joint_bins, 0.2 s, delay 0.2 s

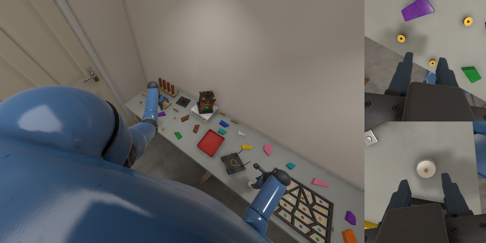R joints 17 0 91 1 -92 91, 425 -315 82, 1 2 -100, -95 31 0, 50. L joints 34 34 61 1 -93 -20, 550 528 185, 5 1 -100, 24 -97 0, 38. Torso joints 831. Base. Camera 92 36 945, 48 28 -83, 51 -86 0

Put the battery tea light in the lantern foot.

127 128 126 128 130 125 135 128 128 128 128 128 128 104 128 128 128 128
